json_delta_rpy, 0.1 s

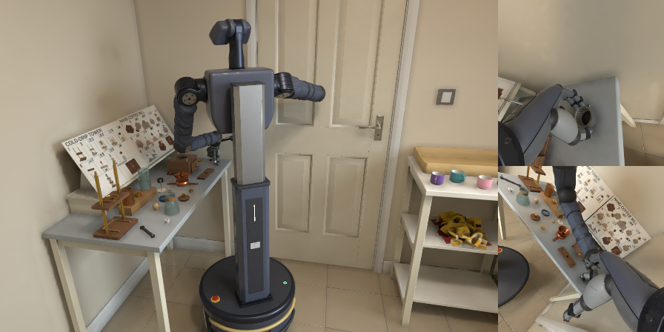R 360 -111 1047, 0 0 -100, 18 98 0, 96, tips 15 -12 123, 21 106 124, 4 106 125, -13 107 122, -28 104 102. L 550 24 780, 0 0 -100, -100 -2 0, 39, tips 15 -18 124, 24 -72 125, 6 -72 125, -10 -40 62, -21 -39 56. Base. Camera -1477 403 1541, 89 -26 -36, -29 -96 -3

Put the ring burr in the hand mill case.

{"left": {"position": {"x": 0.0, "y": -0.1, "z": 6.1}, "grip": 0.25, "ring": {"ring_x": 0.0, "ring_y": 0.0, "ring_z": -1.5}, "little": {"little_x": -0.9, "little_y": -0.3, "little_z": -0.6}}}
